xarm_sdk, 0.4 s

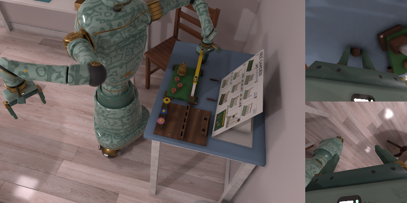R 241 -565 227, 0 0 -100, 0 -100 0, 110. L 372 422 9, 0 0 -100, -13 -99 0, 35. Base. Camera 1044 -649 1038, -47 45 -76, 67 74 3
right.set_servo_cartesian([241.3, -565.3, 227.4, -179.9, 0.0, 0.0])
right.set_gripper_position(850)
left.set_servo_cartesian([371.8, 421.8, 9.5, 179.9, 0.2, -7.6])
left.set_gripper_position(269)
base.move(0.0, 0.0, 0.0)

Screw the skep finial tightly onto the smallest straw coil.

right.set_servo_cartesian([241.6, -565.5, 227.2, -179.9, 0.0, 0.0])
left.set_servo_cartesian([371.6, 422.2, 8.8, 179.9, 0.2, -7.7])
left.set_gripper_position(0)
base.move(-0.1, 0.2, 0.0)
